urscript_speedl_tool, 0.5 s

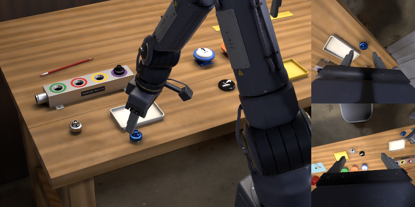R 241 586 1100, 0 100 0, -94 0 -33, 110. L -30 813 976, -24 97 11, -41 0 -91, 58. Camera 876, 1 61 79, 100 -2 0

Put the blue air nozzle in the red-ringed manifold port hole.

speedl(in_tool([0.000, 0.000, 0.000, 0.00, 0.00, 0.00]), a=5) # right
rq_move(0) # right
speedl(in_tool([0.015, 0.000, 0.051, 0.00, 0.00, 0.00]), a=5) # left
rq_move(144) # left
